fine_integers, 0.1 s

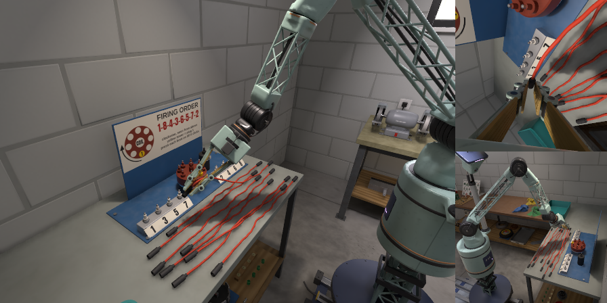R 740 553 155, 35 64 -68, -76 -23 -61, 15. Base. Camera 248 1042 661, 51 -73 -47, -81 -58 2
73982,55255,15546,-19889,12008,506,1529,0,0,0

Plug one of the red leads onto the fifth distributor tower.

74406,50870,17045,-21927,10777,-998,29,-8,-7,3
